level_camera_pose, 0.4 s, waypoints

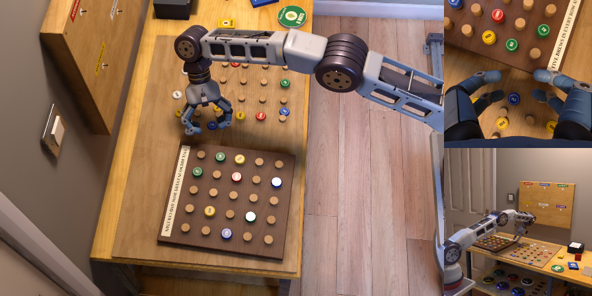R -113 1306 779, 11 86 -49, -98 1 -20, 46, tips 18 -31 131, 18 31 131, -18 31 131, -18 -31 131. Base. Camera 1370, -5 88 48, 100 6 0
R472826445511586451402501480046t500500500i500500500m500500500r500500500 B500500500

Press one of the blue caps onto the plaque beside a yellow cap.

R473832450510586451402501481045
